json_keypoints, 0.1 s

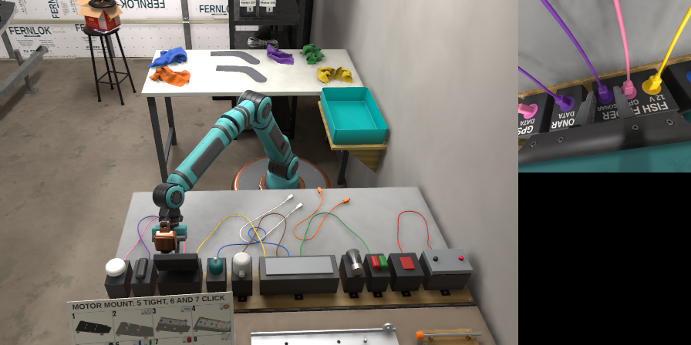R 951 -362 58, 57 7 -82, -13 99 0, 32. Camera 1807 1 1209, -76 -6 -65, -9 100 1
{"arm": {"points": [882.4, -370.0, 156.7, 954.0, -387.5, 58.5, 947.4, -335.8, 58.3]}}

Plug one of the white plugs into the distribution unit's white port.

{"arm": {"points": [882.0, -370.2, 162.3, 953.8, -387.7, 64.2, 947.2, -335.9, 64.0]}}
